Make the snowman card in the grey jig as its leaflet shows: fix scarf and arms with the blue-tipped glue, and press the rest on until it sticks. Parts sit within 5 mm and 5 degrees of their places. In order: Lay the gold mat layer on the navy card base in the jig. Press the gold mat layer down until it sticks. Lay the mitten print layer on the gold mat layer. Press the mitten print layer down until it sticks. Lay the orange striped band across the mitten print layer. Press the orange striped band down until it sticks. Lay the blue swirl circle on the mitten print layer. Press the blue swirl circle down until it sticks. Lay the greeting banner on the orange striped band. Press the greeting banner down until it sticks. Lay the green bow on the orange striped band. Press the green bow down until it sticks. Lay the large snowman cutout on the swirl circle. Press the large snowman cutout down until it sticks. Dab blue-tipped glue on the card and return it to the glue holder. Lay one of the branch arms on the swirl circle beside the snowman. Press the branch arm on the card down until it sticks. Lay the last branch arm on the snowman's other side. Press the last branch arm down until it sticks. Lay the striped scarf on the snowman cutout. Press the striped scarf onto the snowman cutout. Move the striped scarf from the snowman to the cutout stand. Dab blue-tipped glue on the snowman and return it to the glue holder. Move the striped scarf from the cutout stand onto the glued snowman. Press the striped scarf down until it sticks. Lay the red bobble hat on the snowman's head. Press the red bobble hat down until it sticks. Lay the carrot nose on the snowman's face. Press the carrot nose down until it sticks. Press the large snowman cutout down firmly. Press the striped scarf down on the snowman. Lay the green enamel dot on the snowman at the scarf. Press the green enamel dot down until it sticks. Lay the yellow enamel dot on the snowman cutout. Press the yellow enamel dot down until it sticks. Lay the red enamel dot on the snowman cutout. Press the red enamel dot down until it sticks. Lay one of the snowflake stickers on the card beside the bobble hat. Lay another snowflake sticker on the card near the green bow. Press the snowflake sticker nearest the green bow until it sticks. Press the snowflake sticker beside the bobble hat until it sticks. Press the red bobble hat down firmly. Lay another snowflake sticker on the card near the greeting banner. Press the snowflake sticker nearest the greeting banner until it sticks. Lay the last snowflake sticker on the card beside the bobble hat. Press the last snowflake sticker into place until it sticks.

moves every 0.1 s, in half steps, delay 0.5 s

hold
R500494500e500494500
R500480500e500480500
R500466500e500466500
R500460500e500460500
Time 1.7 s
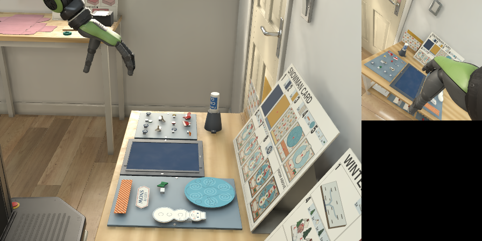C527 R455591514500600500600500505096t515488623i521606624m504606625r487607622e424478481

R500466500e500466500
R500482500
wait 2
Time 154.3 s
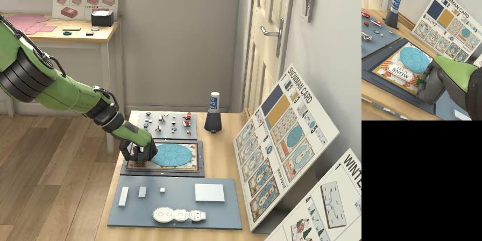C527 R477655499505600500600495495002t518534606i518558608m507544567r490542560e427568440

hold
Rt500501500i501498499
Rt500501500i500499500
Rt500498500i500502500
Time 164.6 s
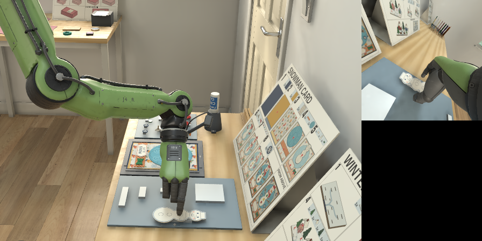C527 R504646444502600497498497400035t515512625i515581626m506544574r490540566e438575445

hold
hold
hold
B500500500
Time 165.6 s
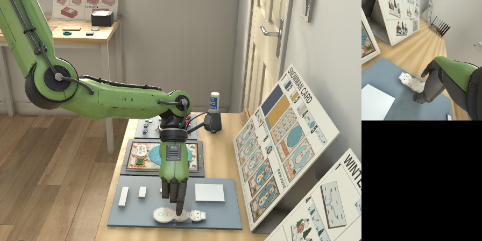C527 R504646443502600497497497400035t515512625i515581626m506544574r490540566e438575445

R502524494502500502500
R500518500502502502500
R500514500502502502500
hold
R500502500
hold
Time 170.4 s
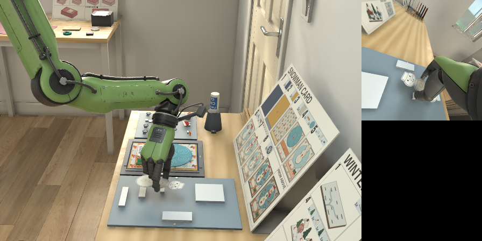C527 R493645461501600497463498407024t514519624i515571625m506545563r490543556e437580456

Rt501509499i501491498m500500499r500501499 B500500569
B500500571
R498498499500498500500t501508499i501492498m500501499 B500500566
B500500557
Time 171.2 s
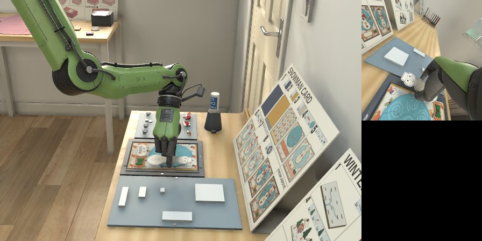C527 R498645492502600498486498401024t514519624i515571625m506544564r490543557e445580474

Rt501512498
hold
hold
Rt501510498i502489498
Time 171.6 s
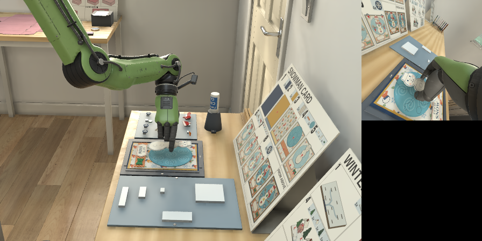C527 R498645510502600498500498400024t514519624i515571625m506545563r490543556e448580485

Ri501490498
Ri501490498
Rt500511499i501489498
hold
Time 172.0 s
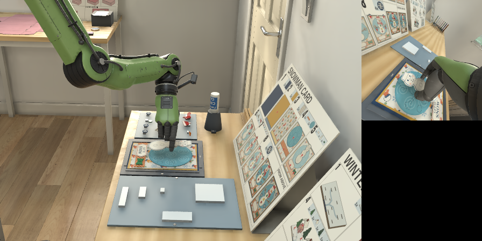C527 R498645509502600498500498400024t515520624i515571625m506545563r490543556e448580485

hold
Rt501510498i501490498
Rt501508499i501492499
Rt501506499i501494499m500500501
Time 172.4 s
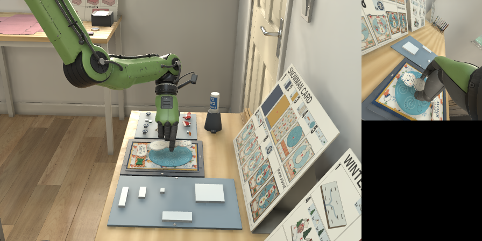C527 R498645510502600498500498400024t515519624i515571625m506545563r490543556e448580485

Rr500500501
Rt501505499i501495499m500500502r500499502
Rm500499503r500499503
Rt501507499i501493499
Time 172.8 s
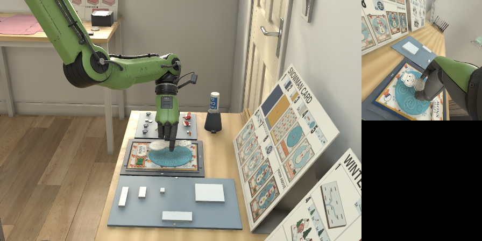C527 R498645510502600498500498400024t514519625i515571625m506545563r490543556e448580485

R501508498t501511498i501490498m501500500r501500500
R504518497499502502500t501512498i501489497m500501498r500501498
R503522499499504502500i501488497
R502522501501502503500t501512498m500500498
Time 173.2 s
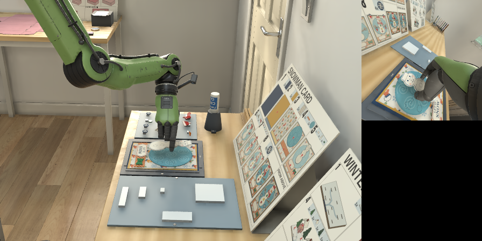C527 R498645510502600498500498400024t514519624i515572625m506545564r490543557e448580485

R502518501r500500499
R500512500m500500499
R500506500500502500500
hold
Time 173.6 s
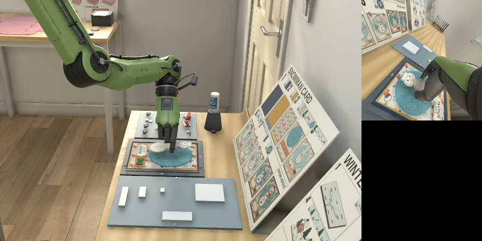C527 R499647509502600498499498400024t515519624i516571625m507545565r490542558e448580486

hold
hold
Rt501507499i501493499
Rt500501500i500499500
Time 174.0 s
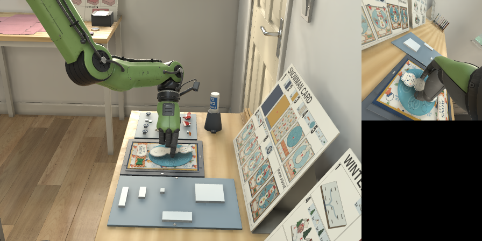C527 R499651509500600498498498400024t515519624i516571625m507545563r490543556e448580488

Rt500499500i500501500
Rt500497500i500502500
Rt500497500i500503500
Rt500497500i500503500
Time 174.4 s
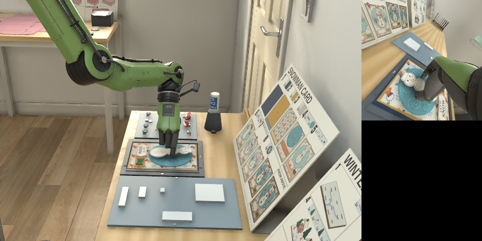C527 R499651509500600498497498400024t515519624i516571625m506545563r490543556e448580489

Ri500504500m500499503r500499503
Rm500499507r500498506
Ri500502500m500498507r500497507
Rm500500506r500499505
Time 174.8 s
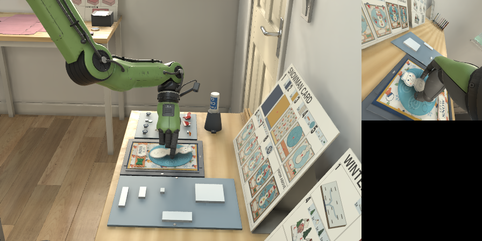C527 R499651509500600498498498400027t515517624i516573625m506545563r490543556e448580488

R500498500m500500505r500500504
R499490502500498500500
R497486507501498498500r500500502
R493488519505496498500
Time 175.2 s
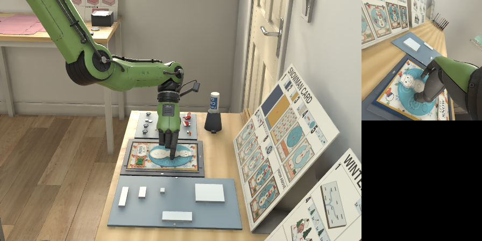C527 R499651509500600498498498400031t514515624i516577625m506544568r490541560e448580488

R490490531508496497500i500501500
R487492536511496496500
R489494532510496498500
hold
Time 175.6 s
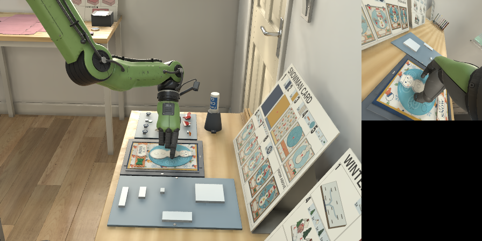C527 R499650510500600498498498400031t514514624i516578625m506543574r490540565e448580488

R499498506
hold
hold
R500512500
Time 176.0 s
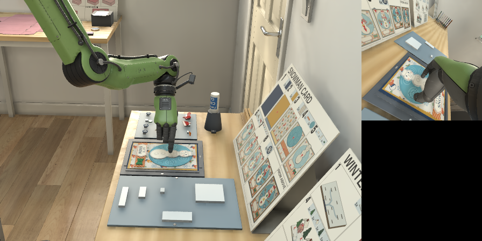C527 R497648516503600504501504400031t514514624i516579625m506543574r490540566e446581488

R499522502502502501500
R499522502
R502514501
R500512500
hold
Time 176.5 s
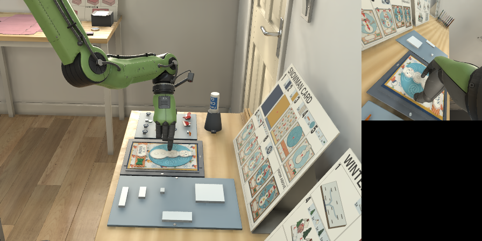C527 R497648517503600505502505400032t514514624i516579625m506543574r490540566e446581488

Ri500501501
hold
R501512503502500501500
hold
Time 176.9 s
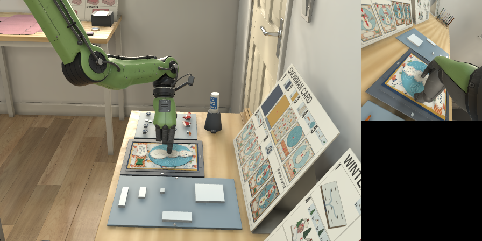C527 R497650517502600506501506400031t514514624i515578625m506543574r490540566e446581490

Ri500503500
hold
hold
R498500504i500504501
R498488504501498498500
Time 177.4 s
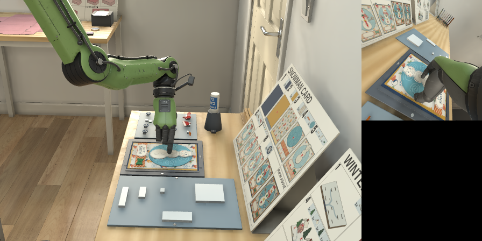C527 R497650517502600505501505400031t514514624i515577625m506543574r490540566e446581490

R499480502
R499476502502498496500i500499500
R497484501i500498500
R497492501
hold
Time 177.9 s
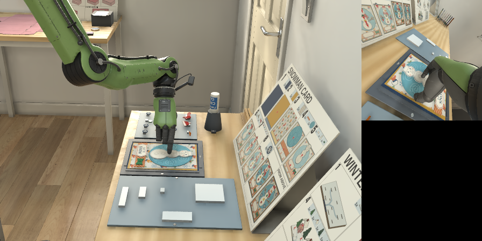C527 R497650517502600505501505400032t514514624i515580626m506543574r490540566e446581490

hold
hold
Rt501498500i501504500m500500504
R500500500t500490501i503513501m499502521
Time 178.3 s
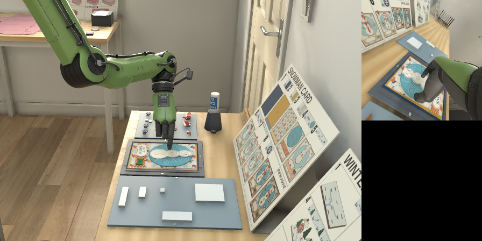C527 R497646517504600506502506400032t514514624i515580626m506543574r490540566e446581487

Rt500480500i505518500m498522542
Rt500477498i506520498m500555544
Rt501483498i506514498m501553528
Rm502536509
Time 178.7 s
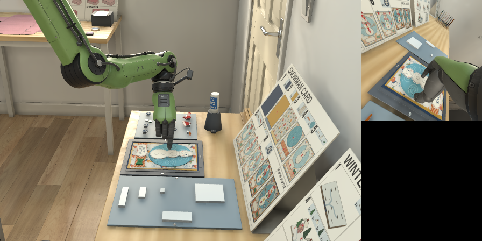C527 R497646517504600506502506400032t514514624i515579626m506543574r490540566e445581487

Rm501518500
hold
R502500501t500504501i500493501m500496499
R509494504502492501500t500512501i500485501m500489499
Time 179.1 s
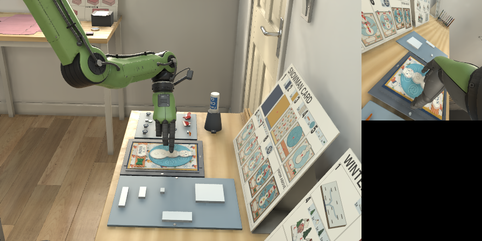C527 R497646517504600506502506400082t515493624i521601625m505579623r490540566e446581487

R520486509503480504500t499516501i500486501m500488500
R529478514505470504500t499513500i500489500m500488500
R534474516505466504500t500512500i500489500m500487500
R537472520505464503500t500506500i500490500m500488500
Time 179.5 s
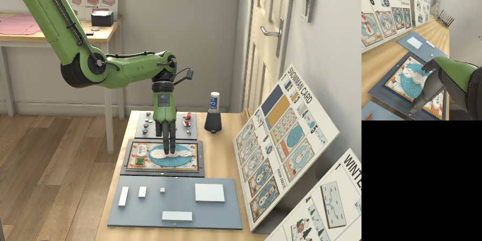C527 R497646517504600506502506400096t515488623i523605624m506606625r490540566e446581487

R536474522505462503500t500506500i500496500m500495500
R534474523504462502500t500505500i500497500m500496500
R534474523504462502500m500498500
R531474524504464502500t500503500i500498500
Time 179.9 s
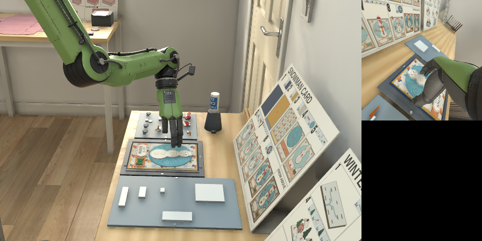C527 R501643520501600509517509402069t515504624i523588626m506589625r490540566e447580487

R531474524503464499500t501511499i500493499m500494499r500500498
R530474525503462499500t500503500i500498500m500498500r501500500
R529476527500462500500t500499500i500502500m500501500r500500501
R526476528500464500500r500500501
